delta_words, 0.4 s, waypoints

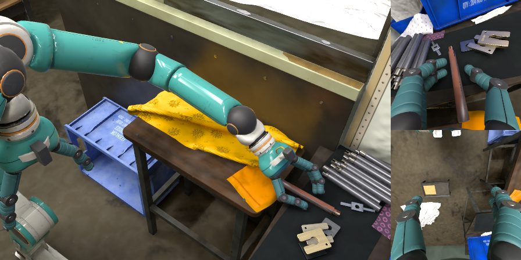R -239 521 359, 0 100 0, 61 0 80, 126, tips 0 -75 146, 12 74 147, -12 74 147. L 262 758 503, 67 50 -55, -72 26 -64, 32, tips 0 25 145, 12 -25 146, -12 -25 146. Camera 778, 0 73 68, 100 0 0

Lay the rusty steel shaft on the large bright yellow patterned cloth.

R right 0 L down 3 tipaway 0 close 10t500495500i500505500m500505500
